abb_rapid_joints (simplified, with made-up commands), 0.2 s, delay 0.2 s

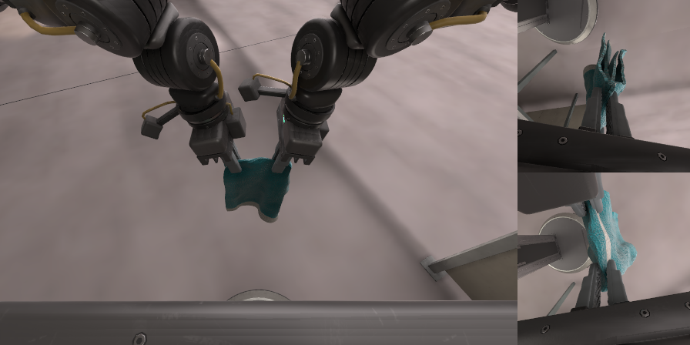R joints 114 17 -88 128 -69 18 116, 378 -36 1106, 0 23 -97, 100 1 1, 10. L joints 114 18 -88 128 -70 18 117, 377 47 1106, 0 -23 -97, 100 0 0, 8. Torso joints 755. Base. Head 0 55. Camera 121 2 1441, 57 0 -82, 0 -100 0
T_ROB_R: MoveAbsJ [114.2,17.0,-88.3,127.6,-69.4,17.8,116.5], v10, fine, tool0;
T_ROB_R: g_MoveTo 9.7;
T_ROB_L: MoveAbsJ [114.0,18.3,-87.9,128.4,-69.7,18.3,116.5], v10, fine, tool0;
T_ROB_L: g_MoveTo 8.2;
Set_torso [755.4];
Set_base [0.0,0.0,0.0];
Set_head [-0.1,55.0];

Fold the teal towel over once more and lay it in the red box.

T_ROB_R: MoveAbsJ [114.4,17.0,-88.2,127.9,-69.4,17.8,117.2], v400, fine, tool0;
T_ROB_R: g_MoveTo 5.9;
T_ROB_L: MoveAbsJ [114.1,18.2,-87.8,128.5,-69.7,18.4,116.5], v500, fine, tool0;
T_ROB_L: g_MoveTo 4.3;
Set_base [124.4,-14.4,-13.6];
